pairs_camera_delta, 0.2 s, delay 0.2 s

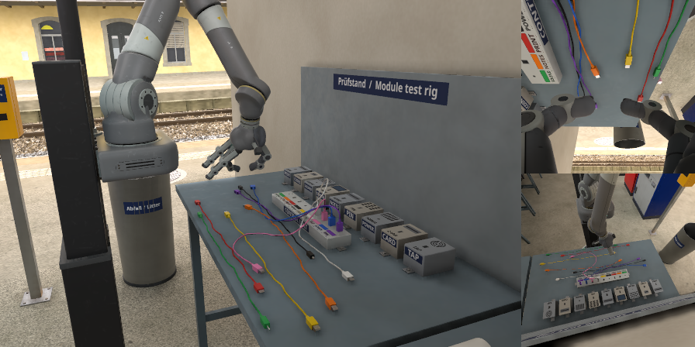R -53 -13 1382, -11 79 61, -95 10 -30, 30, tips 0 -28 158, 30 124 157, 0 26 160, -30 124 157. Base. Camera 554, -3 -96 -28

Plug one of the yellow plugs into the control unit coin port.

position x=-51 y=+73 z=+30 rotation rx=+13.7 ry=-7.3 rz=+7.1 grip=+1 thumb thumb_x=+0 thumb_y=+0 thumb_z=+0 index index_x=+0 index_y=+0 index_z=+0 middle middle_x=+0 middle_y=+0 middle_z=+0 ring ring_x=+0 ring_y=+0 ring_z=+0 | base forward=+0 left=+0 turn_left=+0.0
